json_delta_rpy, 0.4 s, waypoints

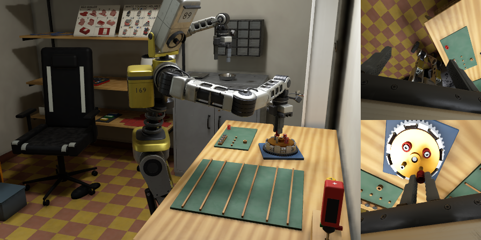R 509 -192 113, 0 1 -100, 33 -94 -1, 16. L 378 331 351, 0 0 -100, 35 -94 0, 110. Base. Camera -76 -1640 640, 11 95 -30, 99 -12 -1

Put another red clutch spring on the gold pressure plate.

{"right": {"position": {"x": -0.5, "y": -0.1, "z": -7.0}, "rotation": {"roll": 0.0, "pitch": 0.0, "yaw": -0.5}, "grip": 0.06}}
